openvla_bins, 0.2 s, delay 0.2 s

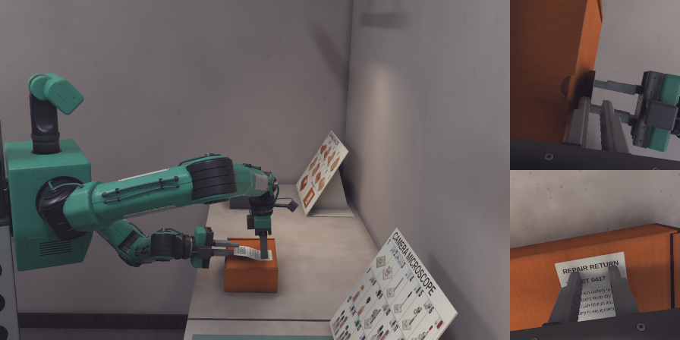R 27 240 1709, 5 96 26, 1 26 -97, 31. L -61 230 1704, 95 7 31, 15 -96 -24, 13. Base. Camera 757, 2 -97 -26

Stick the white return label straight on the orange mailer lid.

128 127 128 128 128 128 70 111 127 128 128 128 128 30 128 128 128
